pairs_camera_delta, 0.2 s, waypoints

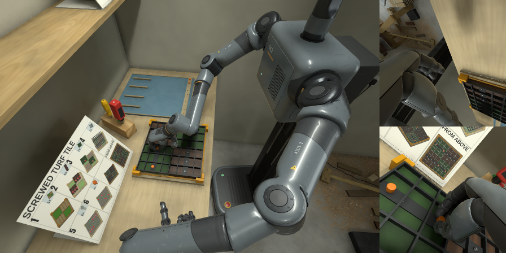R -160 106 960, -4 63 78, -99 -12 5, 4, tips 17 36 123, 25 59 124, 6 55 125, -14 43 56. L -46 289 654, -1 -60 80, -77 -51 -39, 94, tips 17 8 123, 29 -101 125, 6 -103 125, -13 -40 67. Base. Camera 1726, 0 -63 -77

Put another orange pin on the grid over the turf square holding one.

R: position x=+1 y=+1 z=+2 rotation rx=+0.0 ry=+0.1 rz=+0.0 grip=-4 thumb thumb_x=+3 thumb_y=+19 thumb_z=-7 index index_x=-1 index_y=-11 index_z=-4 middle middle_x=+0 middle_y=-9 middle_z=-5 ring ring_x=+0 ring_y=-1 ring_z=+1 | L: position x=-1 y=+0 z=+0 grip=+1 thumb thumb_x=+0 thumb_y=+0 thumb_z=+0 index index_x=+0 index_y=+0 index_z=+0 middle middle_x=+0 middle_y=+0 middle_z=+0 ring ring_x=+0 ring_y=+0 ring_z=+0 | base forward=+0 left=+0 turn_left=+0.0
